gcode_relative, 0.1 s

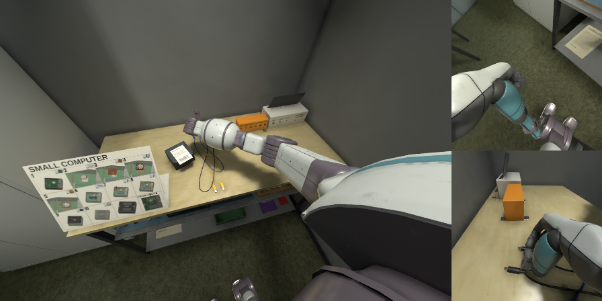R 787 -368 802, 38 -29 -88, -60 -80 0, 0, tips 24 44 133, 27 69 135, 9 54 85. L 138 238 651, -18 -44 -88, -40 -79 47, 119, tips 21 14 152, 30 -130 154, 6 -130 154. Base. Head -31 49. Camera 150 -40 1495, 56 -33 -76, -51 -86 0

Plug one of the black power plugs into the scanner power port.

T1 G91 G1 X-1.4 Y0.6 Z8.3 A0.0 B0.0 C0.0 S0.5
T1 M100 (thumb) -0.2 -1.0 0.6
T1 M100 (index) -0.5 1.4 0.7
